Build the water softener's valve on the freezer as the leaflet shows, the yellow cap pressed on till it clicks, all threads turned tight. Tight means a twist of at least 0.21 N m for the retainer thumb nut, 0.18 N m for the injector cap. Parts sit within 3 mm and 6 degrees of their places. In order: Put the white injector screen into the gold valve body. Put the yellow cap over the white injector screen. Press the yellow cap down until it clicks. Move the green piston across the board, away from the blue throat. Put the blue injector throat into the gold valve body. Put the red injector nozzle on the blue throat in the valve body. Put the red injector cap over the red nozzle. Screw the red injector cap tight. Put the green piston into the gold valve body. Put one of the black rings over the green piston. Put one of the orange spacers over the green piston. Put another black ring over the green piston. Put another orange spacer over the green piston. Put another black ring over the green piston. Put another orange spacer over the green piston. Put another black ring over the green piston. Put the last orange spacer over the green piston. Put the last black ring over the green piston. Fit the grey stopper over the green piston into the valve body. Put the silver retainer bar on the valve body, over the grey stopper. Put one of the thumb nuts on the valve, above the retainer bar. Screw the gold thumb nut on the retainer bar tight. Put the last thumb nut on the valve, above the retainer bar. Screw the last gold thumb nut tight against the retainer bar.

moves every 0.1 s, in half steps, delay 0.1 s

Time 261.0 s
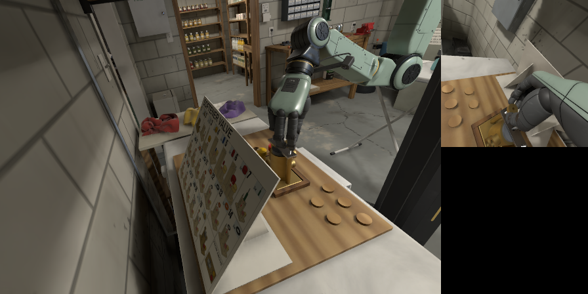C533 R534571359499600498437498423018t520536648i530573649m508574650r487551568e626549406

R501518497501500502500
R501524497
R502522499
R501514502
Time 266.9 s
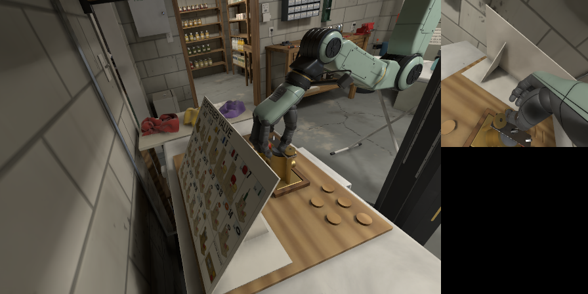C533 R525575360500600500405500470021t523542646i531582650m508582650r487548580e627549405

R524504454t501486503
R496506446t508486504
R469508458t514494503
R449512482500500500500t516503501
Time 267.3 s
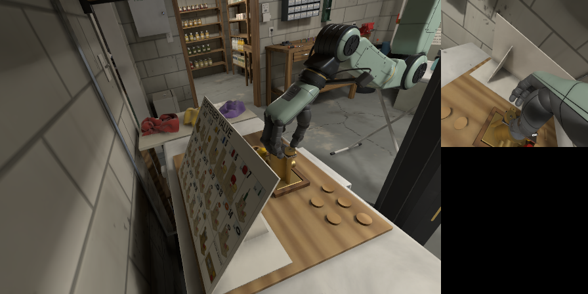C533 R531574354500600500405500470040t508522648i531582650m508582650r487548580e628549404

R453514518t512511500
R471512546t503515499
R506506553t497512499
R535504545t489505499
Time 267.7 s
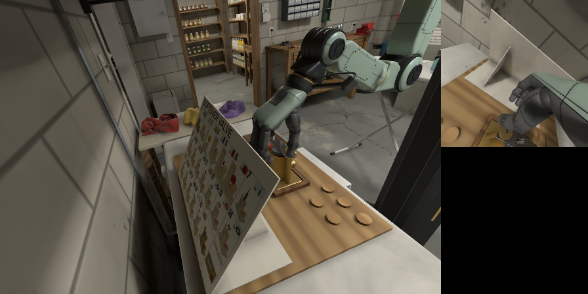C533 R523575355501600500405501470034t535528649i531582650m508582650r487548580e623548402

R549504515t488496501
R549502481t488485503
R529504456t491478505
R503506448t498472506
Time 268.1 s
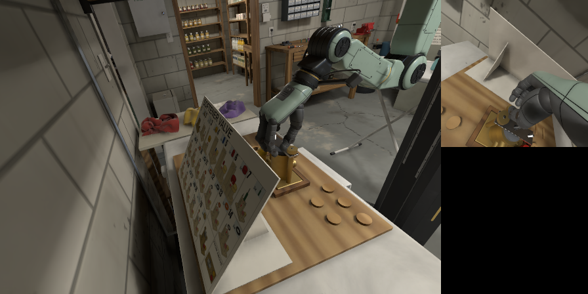C533 R529575359499600500404499470012t518551643i531582650m508582650r487548580e630549406

R478506465t501469506
R461506492t501469505
R464508525t503475503
R479508550t502482502
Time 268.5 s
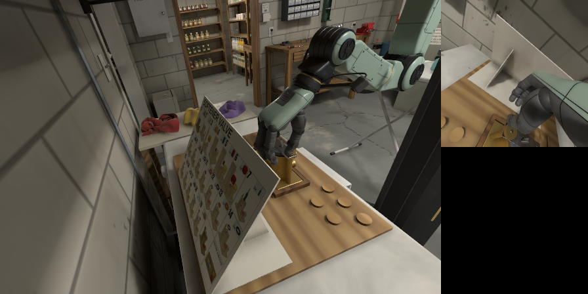C533 R525575351500600500405500469033t518529648i531582650m508582650r487548580e624548402

R510510554t498486501
R542508543t493487501
R559510511t493483501
R554504477t499490501
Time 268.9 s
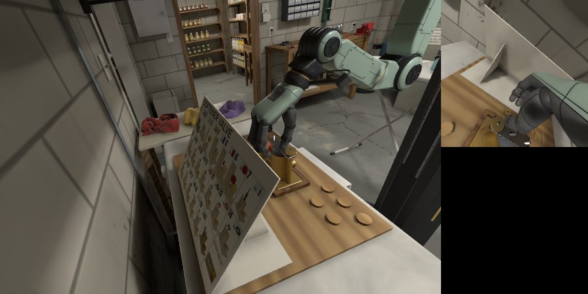C533 R525575360500600500405500470039t518524649i531582650m508582650r487548580e627549405

R520500455t501508500
R486502448t502514499
R459502468t502514499
R448500497t501510499
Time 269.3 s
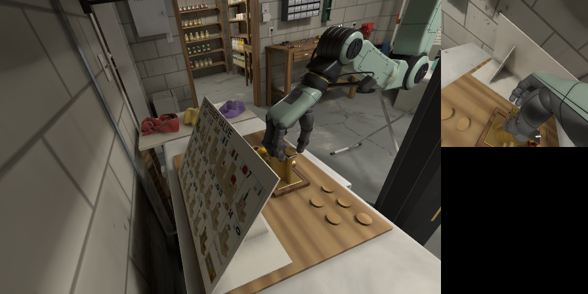C533 R531576352500600500405500470042t518520650i531582650m508582650r487548580e629549404

R457498528t498510499
R477500550t496506499
R511500549t498502499
R538500536t499499500
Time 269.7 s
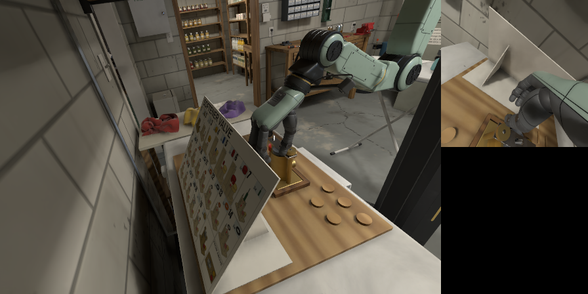C533 R522576356500600500405500470031t520532649i531582650m508582650r487548580e623548403

R548500505t500498500
R547502475t501496501
R522502452t505495501
R491500444t510497501
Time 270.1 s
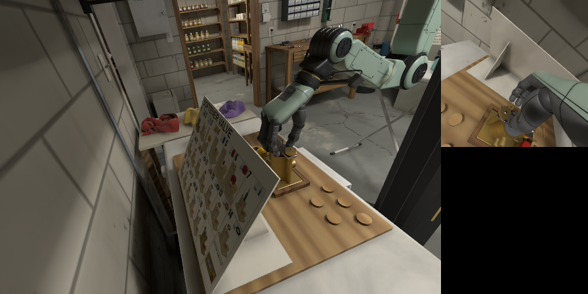C533 R531576359499600500405500470031t511532648i531582650m508582650r487548580e631549406

R464500457t514503501
R445500481t516512500
R449500511t517522499
R466504535t515528498
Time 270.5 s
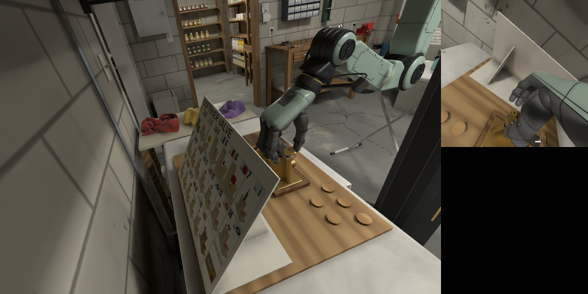C533 R527575353501600501405501469054t513509649i531582650m508582650r487548580e625548402

R497506539t509533497
R524504532t502535496
R536500507t499533495
R534498482t497528494
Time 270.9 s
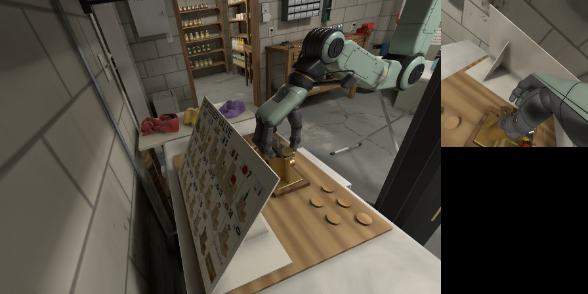C533 R528576360501600500405501469040t531522650i531582650m508582650r487548580e628549405

R516496480t495523494
R502496487t497518494
Rt498515495
Rt499513496
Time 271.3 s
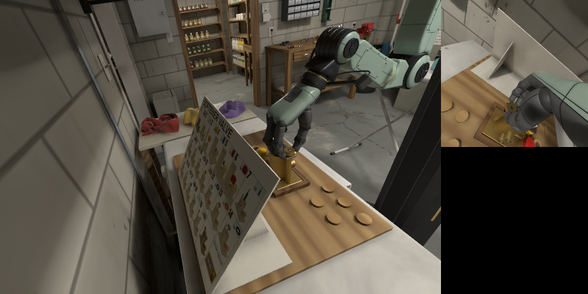C533 R533576359500600501405500470026t522537648i531582650m508582650r487548580e633549407

Rt500511496
R499494498497500503500t501509497
R506494500498496505500t501508497
R504494501498474505500t501508498
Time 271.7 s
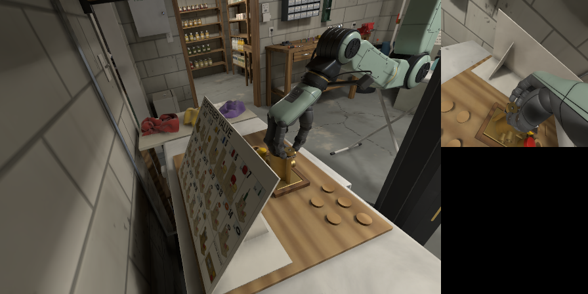C533 R534577358500600500405500469026t519536647i531582650m508582650r487548580e634550407

R500496500499450503500t501505499
R496498499500438500500t501503500
R494498500500436500500t500500499
R494498500498446501500t499499500
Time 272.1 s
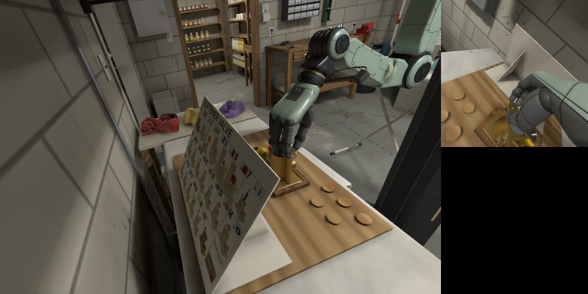C533 R535576359498600499419498441024t521539647i531582650m508582650r487548580e633550408

R494498502498470501500t498497501
Rt497497501
Rt498497501
R499500498t499496501
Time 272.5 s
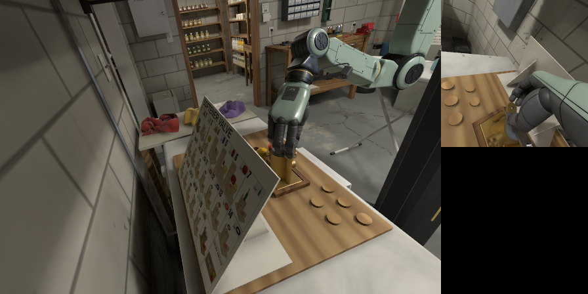C533 R534576359498600498437497422027t520535648i531582650m508582650r487548580e629549407

Rt500496501
Rt500500501i500498500m500498500
Rt501504500i500495500m500495500
R500502500t501506500i500494500m500494500
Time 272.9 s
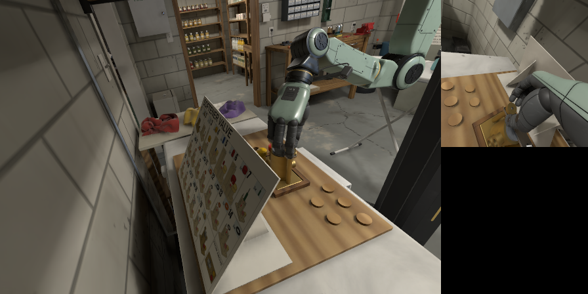C533 R534576359498600498437497423030t519532649i531581650m508581650r487548580e629549407

Rt500506500i500494500m500494500
Rt500500499i500494500m500494500
Rt500499500i500499500m500494500
R500502500t501506499i500496499m500498499
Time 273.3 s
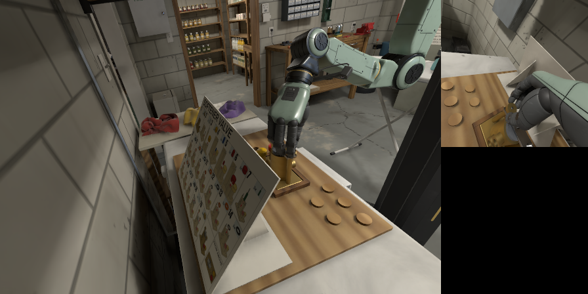C533 R534576359498600498437497423021t519535649i531576651m508574651r487548580e629549407

Rt502522494i498490497m500493496r500500498
Rt504535487i498484494m499487493r500500496
Rt504532488
Rt504526491i498486495m499489495r500500496
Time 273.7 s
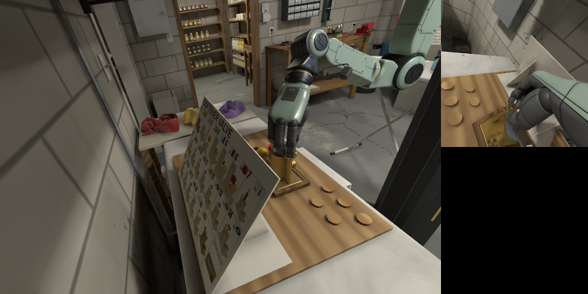C533 R534576359498600498437497423016t519538648i531575650m508573650r487548577e629549407

Rm500489495r500500497
R500500500502502499500r500500497
R500500500500516500500r500501497
R502500499500532500500
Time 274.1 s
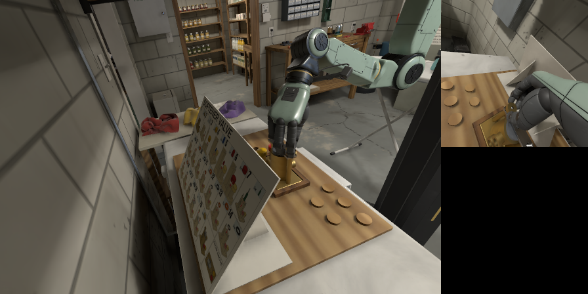C533 R534576359498600498435498424016t519538648i531575650m508573649r487549573e629549407

R502500499500540500500t505530489i497484495m499487494r500501497
R501500497500542500500t507533487i496483494m499485493r500501497
R499500498501542502500t509536485i496481493m499483492r500501497
R499500498501544502500t511536485r500501498
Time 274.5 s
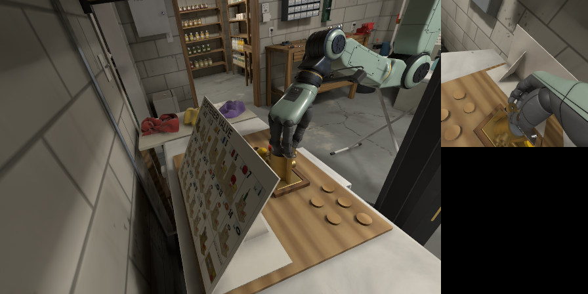C533 R535576359498600498415498447015t514539648i531574650m507573649r487550569e634550408

R497498499500544500500t513536485r500502498
R497498499500542500500
R497498499501542502500
R498500501501544502500t516536485
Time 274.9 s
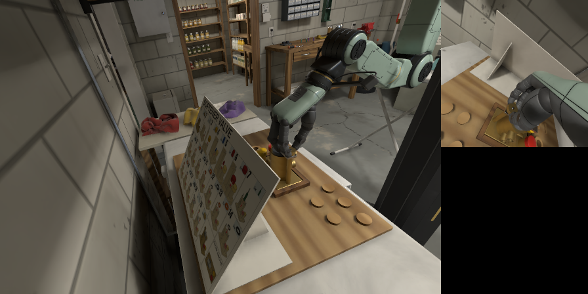C533 R535576358497600499403497477014t513539648i532573650m506572649r487552567e636550408

R498498501500544500500
R498498501502544499500
R496500501502544499500
R497500503500544500500
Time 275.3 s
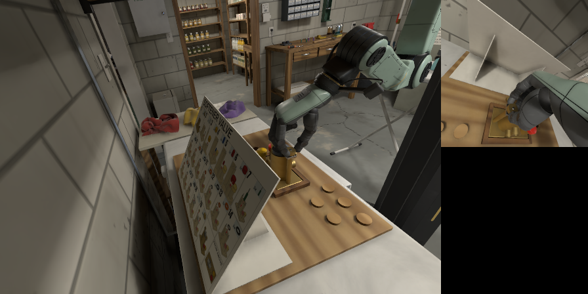C533 R535576358497600500400497509014t514539648i532571649m506573649r487552567e634550406

R497498503500530500500t516536484
hold
hold
hold
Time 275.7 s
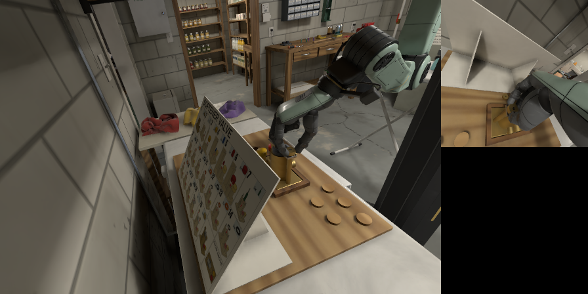C533 R535576357497600501403497525013t514540648i532571649m506574650r487552567e631549404

Rt518536484m500482491
hold
hold
R498498505t511523492i497490496m501489495
Rt501504499i499498499m500498499
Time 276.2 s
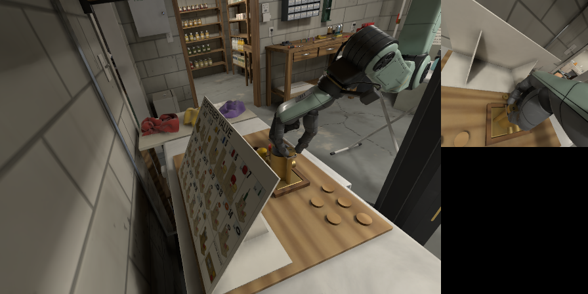C533 R535576357497600501403497525014t515539648i532571649m506574649r487552567e631549404

Rt499500500i500501500m500501500
Rt499500500
R499498504t500500499i500501500m500501500
Ri500501500m500501500
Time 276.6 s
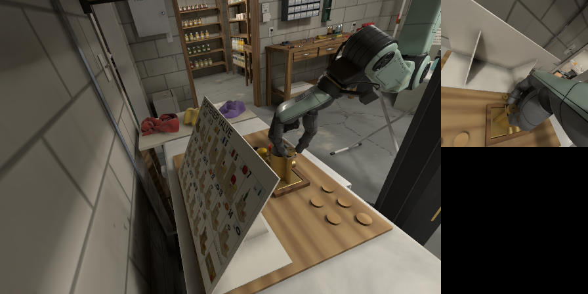C533 R534576358497600501403497526018t514536648i532573650m506575650r487552567e631549404

Rt500498499i500503500m500504500
Rt503493500i499508500m500507500r500498505
Rt505492501i499510500m501507500r500496508
Rt505495501i498506500m501503500r500497509
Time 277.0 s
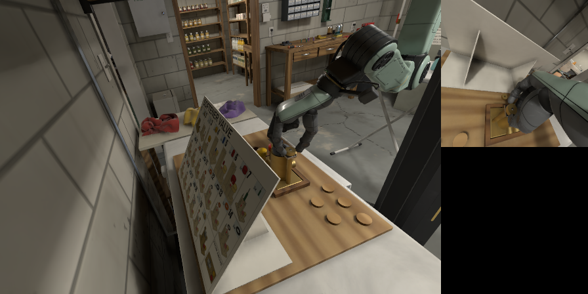C533 R534576358497600501404497526025t514534648i532577650m506579650r487552568e631549404

R500498500t503500501i499502500r500499507
R500486500m501499500r500500505
R500472500i500499500m501500500
R500470500
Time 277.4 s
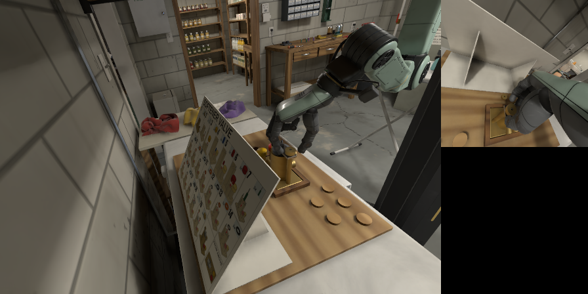C533 R534575358497600501404497526034t519530649i531583650m508582650r487549578e630549403

R500474500
R500484500
hold
hold
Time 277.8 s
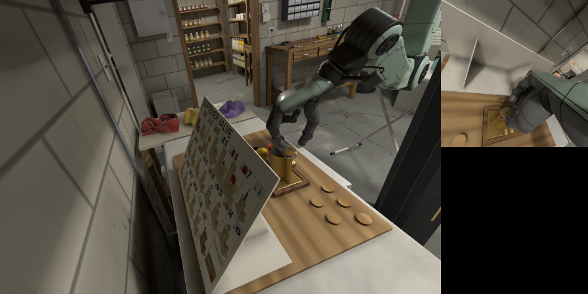C533 R534569358497600501404497526033t519530649i531582650m508582650r487549579e628549402

R500474500t500499500
R500446500
R494432502
R490432501
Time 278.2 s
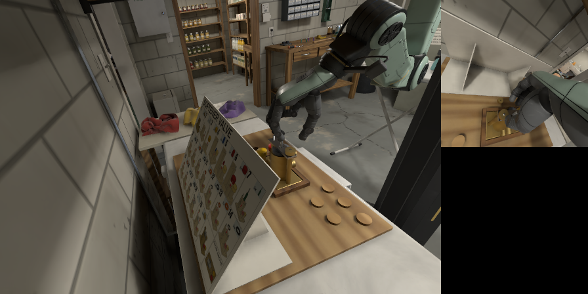C533 R534563358497600501404497526033t519530649i531582650m508582650r487549579e626549400

R490454501499492498500
R491482503501484497500
R491498505502476499500
R491506503500468500500
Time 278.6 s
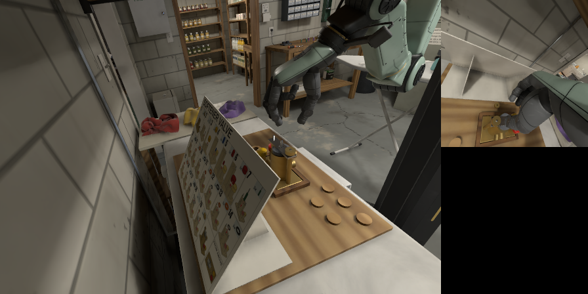C533 R532553359498600501402498520034t519529649i531582650m508582650r487549579e621547397

R489516504498464501500
R485526505498466501500
R483530506500466500500
R480528505501464502500
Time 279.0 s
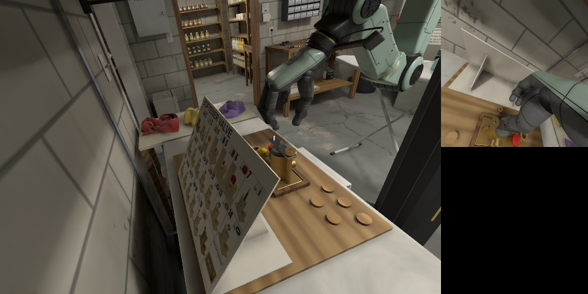C533 R530557359498600500400498494034t519529649i531582650m508582650r487549579e623548401

R481528507499464503500
R481530507498464501500
R481528507500464500500
R481528507500464500500
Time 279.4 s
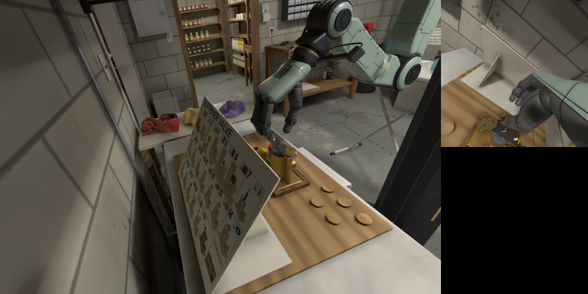C533 R525563360497600499406497466034t519529649i531582650m508582650r487549579e623548403

R481530507500466500500
R481528507500466500500
R480526505498464501500
R480528505498464501500
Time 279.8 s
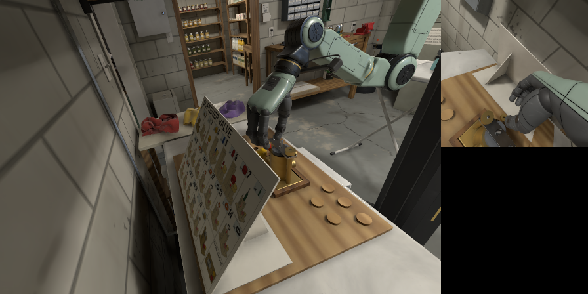C533 R521570362498600499419498442034t519529649i531582650m508582650r487549579e620548404

R481530507500464500500
R481528507500464500500
R480528505500464500500
R481528507500466500500
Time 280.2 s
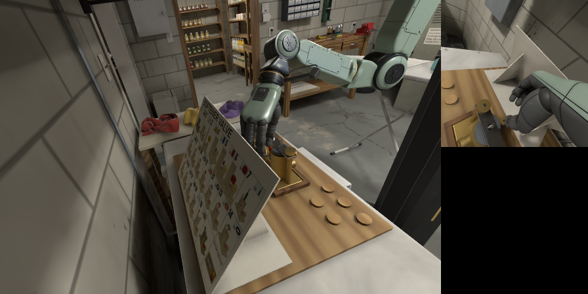C533 R517576363498600498439497421034t519529649i531582650m508582650r487549579e613546405

R481528507500466500500
R481528507500464500500
R480528505500464500500
R480528505500464500500
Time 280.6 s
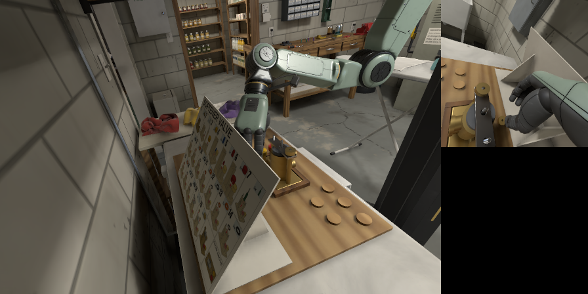C533 R512583364499600498463497407034t519529649i531582650m508582650r487549579e603543405

R480526505500464500500
R480526505500464500500
R481528507500464500500
R483526506500466500500
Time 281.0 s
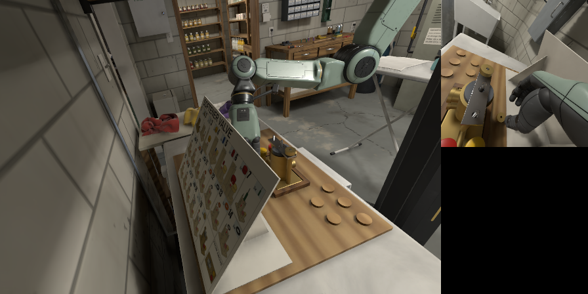C533 R508589365500600497490497400034t519529649i531582650m508582650r487549579e591538405

R485520505500474500500
R489516504500480500500
hold
R500500500501498502500
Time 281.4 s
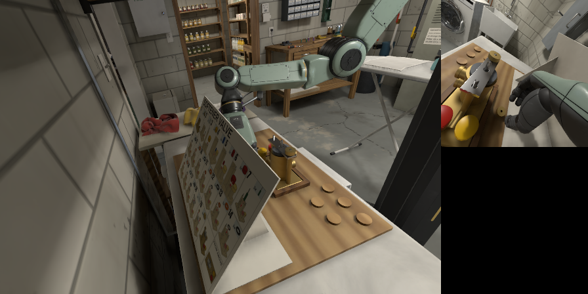C533 R505594366501600497512497401034t519529649i531582650m508582650r487549579e581532404

hold
R500500500
hold
hold
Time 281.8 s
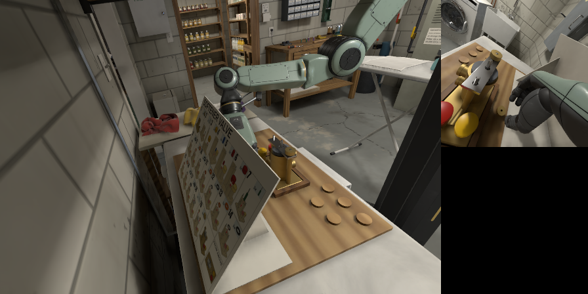C533 R505594366500600497513497401034t519529649i531582650m508582650r487549579e581532404

hold
hold
R506516498
R511536496
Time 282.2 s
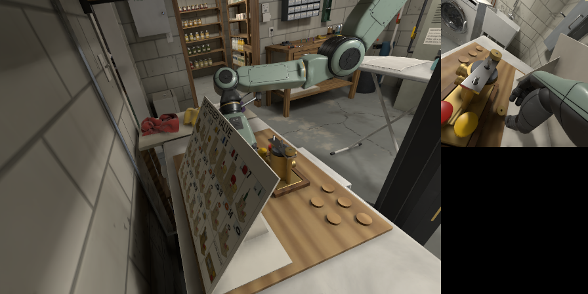C533 R504594366500600497513497401034t519529649i531582650m508582650r487549579e581532404

R513544495
R511544496
R508538497
R504528499500498500500
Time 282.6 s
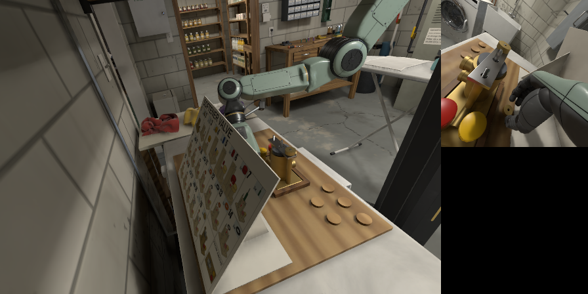C533 R507603365500600497513497401034t519529649i531582650m508582650r487549579e582533404

R500514500
R500504500500500500500
hold
hold
